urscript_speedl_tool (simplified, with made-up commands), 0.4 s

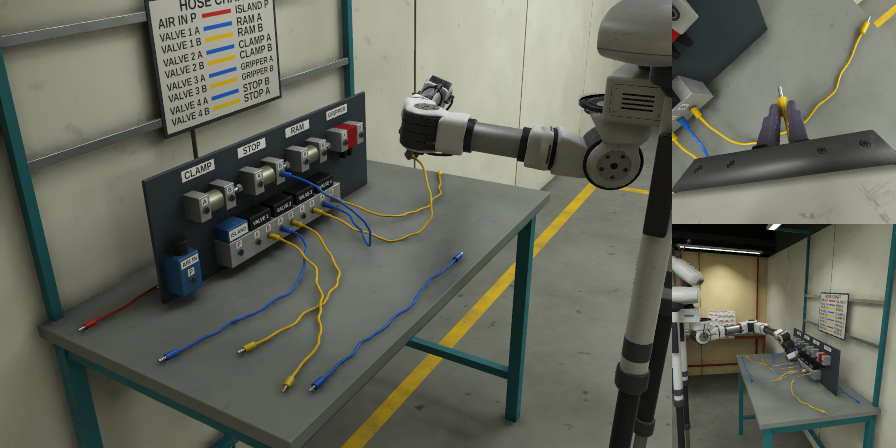R 184 613 1829, -23 87 44, 88 0 47, 12. Base. Camera 769, -2 41 91, 100 4 0

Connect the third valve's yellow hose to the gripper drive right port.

speedl(in_tool([0.129, -0.089, -0.009, 0.36, 0.00, -0.62]), a=5)
rq_move(255)
set_base([0.000, 0.000, 0.000])
